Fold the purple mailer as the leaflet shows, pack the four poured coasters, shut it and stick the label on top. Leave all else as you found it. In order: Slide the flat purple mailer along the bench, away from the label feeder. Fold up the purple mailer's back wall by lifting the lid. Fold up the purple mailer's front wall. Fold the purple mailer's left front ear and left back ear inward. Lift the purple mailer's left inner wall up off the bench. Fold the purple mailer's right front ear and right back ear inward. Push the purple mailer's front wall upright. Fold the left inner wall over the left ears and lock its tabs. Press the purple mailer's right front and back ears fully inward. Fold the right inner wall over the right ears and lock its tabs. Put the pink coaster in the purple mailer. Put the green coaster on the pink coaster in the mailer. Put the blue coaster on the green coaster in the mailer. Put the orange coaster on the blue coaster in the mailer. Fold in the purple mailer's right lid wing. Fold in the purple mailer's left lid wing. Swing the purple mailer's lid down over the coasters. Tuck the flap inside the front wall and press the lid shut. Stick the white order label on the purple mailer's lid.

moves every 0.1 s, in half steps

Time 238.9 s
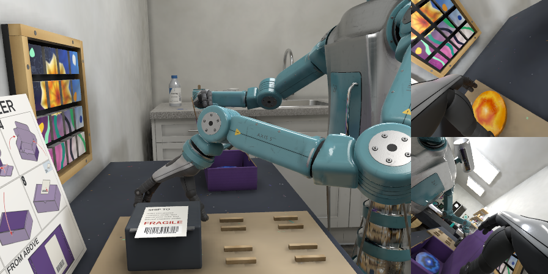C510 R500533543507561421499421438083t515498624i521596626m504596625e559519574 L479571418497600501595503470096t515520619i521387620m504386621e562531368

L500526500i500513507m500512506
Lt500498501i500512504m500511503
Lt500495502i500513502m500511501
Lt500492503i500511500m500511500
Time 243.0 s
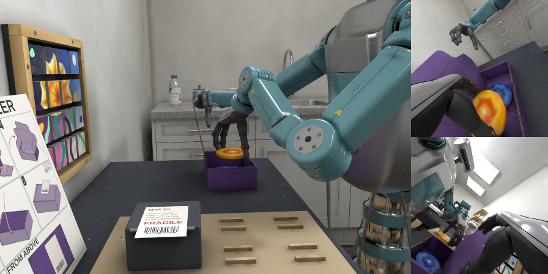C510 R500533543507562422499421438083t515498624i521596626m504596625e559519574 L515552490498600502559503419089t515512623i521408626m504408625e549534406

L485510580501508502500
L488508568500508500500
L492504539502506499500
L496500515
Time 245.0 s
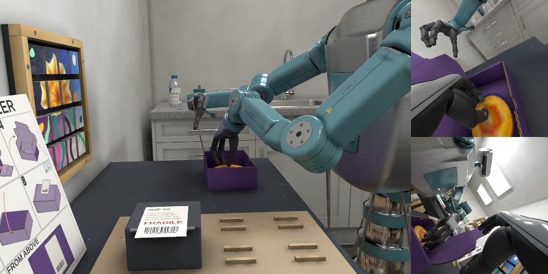C510 R492535542487557419527423442083t515498624i521596626m504596625e551514569 L513566505499600503554503416024t516467622i521431624m505425624e550534417

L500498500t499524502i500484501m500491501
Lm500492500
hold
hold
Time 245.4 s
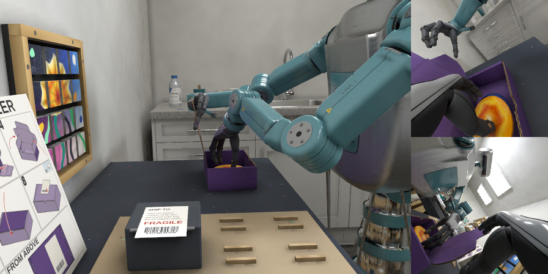C510 R492535542487557419527423442083t515498624i521596626m504596625e551514569 L513566505499600503554503416060t515491624i521416625m504416625e550534416

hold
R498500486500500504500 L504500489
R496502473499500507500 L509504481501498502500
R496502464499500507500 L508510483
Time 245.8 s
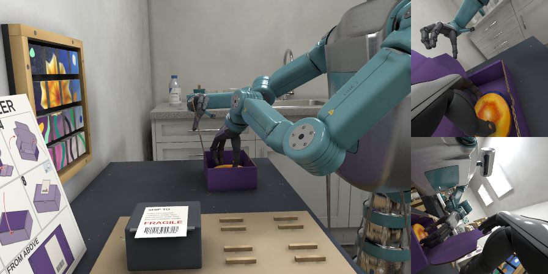C510 R492535539485556418529424442083t515498624i521596626m504596625e552516568 L513566503498600504555504416060t515490624i521416625m504415625e550535414

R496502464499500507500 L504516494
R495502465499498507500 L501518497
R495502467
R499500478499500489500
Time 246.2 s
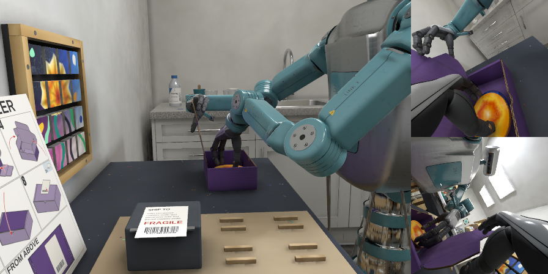C510 R491535531484555418532424443083t515498624i521596626m504596625e553520566 L514566503498600503555504416059t515490624i521416625m504415625e550535414

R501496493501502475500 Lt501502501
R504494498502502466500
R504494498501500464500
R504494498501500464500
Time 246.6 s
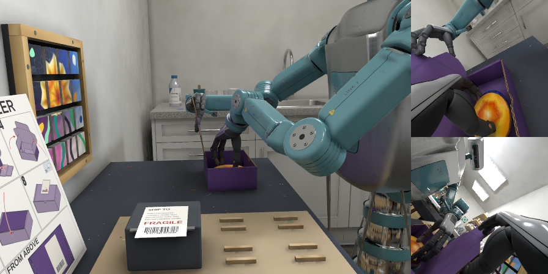C510 R492534531497558419513419442084t515497624i521596626m504596625e553521566 L513566503498600503555503416060t515491624i521416625m504415625e550535414

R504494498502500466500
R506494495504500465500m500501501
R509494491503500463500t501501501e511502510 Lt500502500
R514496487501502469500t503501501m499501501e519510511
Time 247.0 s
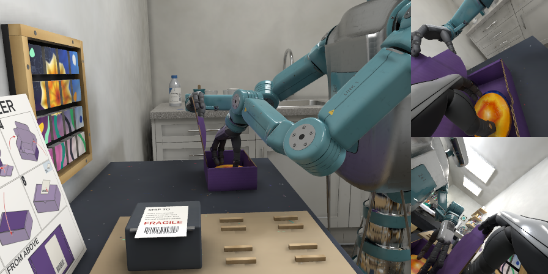C510 R495533530512558420492420441086t512495624i521596626m505596626e554521567 L513566503498600503555503416060t515491624i521416625m504415625e550535414

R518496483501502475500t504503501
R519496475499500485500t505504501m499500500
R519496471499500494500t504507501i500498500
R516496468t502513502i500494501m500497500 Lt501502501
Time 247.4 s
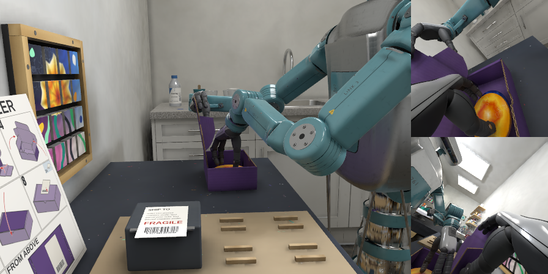C510 R499532525517557420485421440085t514495624i521595626m504597626e559525568 L513566503498600503555503416061t515491624i521416625m504415625e550535414

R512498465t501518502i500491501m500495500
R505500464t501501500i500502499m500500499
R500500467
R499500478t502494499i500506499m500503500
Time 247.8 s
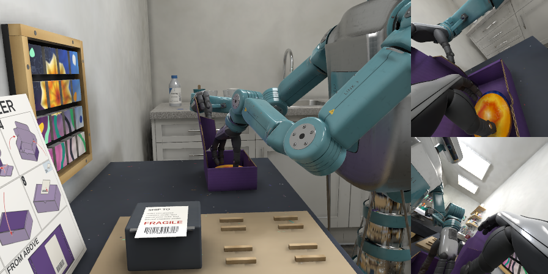C510 R500532518517557420485421440082t515498624i521595625m504595625e561528567 L513566503498600503555503416061t515491625i521416625m504415625e550535414

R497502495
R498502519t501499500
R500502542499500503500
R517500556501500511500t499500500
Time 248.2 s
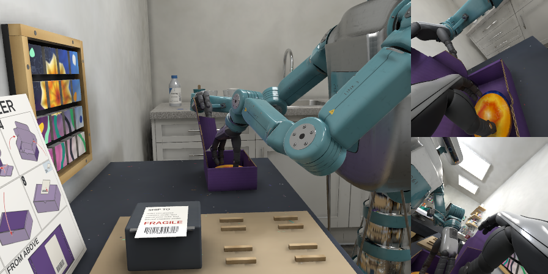C510 R500532523516557420486421440085t516496624i521596625m504596626e561527568 L513566503498600503555503416061t515492625i521416625m504415625e550535414

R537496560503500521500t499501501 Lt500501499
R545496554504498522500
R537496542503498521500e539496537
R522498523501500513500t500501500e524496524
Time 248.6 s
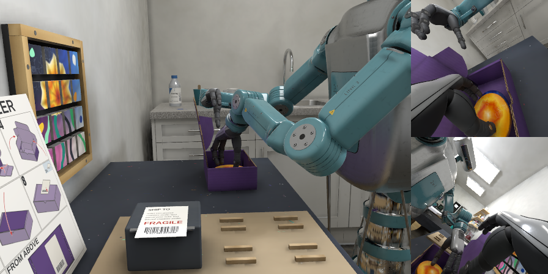C510 R508531533507561421498421438085t516497625i521596625m504596626e569527575 L514566503498600503555503416061t515492624i521416625m504415625e550535414

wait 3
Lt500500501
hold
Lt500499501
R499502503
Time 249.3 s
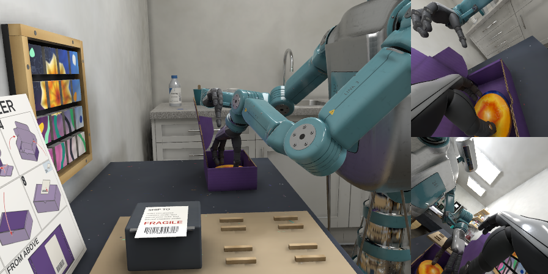C510 R509531534507561421499421438084t516497625i521596625m504596626e571526576 L514566503498600503555503416061t515492624i521416625m504415625e550535414

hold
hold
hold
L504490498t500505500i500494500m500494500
